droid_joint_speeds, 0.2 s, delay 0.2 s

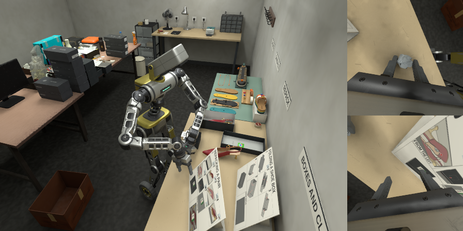R joints 50 56 -62 102 -124 74 -51, 491 -286 102, 31 0 -95, 95 6 31, 75. L joints 53 -2 -82 70 -114 68 -39, 378 -144 17, -11 -36 -93, -96 28 0, 40. Torso joints 470. Base. Camera 962 -975 1141, -51 63 -59, 79 62 -1

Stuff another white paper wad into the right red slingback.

[0.00, 0.00, 0.00, 0.00, 0.00, 0.00, 0.00, 0.31, 0.15, 0.07, 0.07, 0.27, 0.07, 0.20, 0.17, 0.66, 0.000, 0.000, 0.000, 0.00]
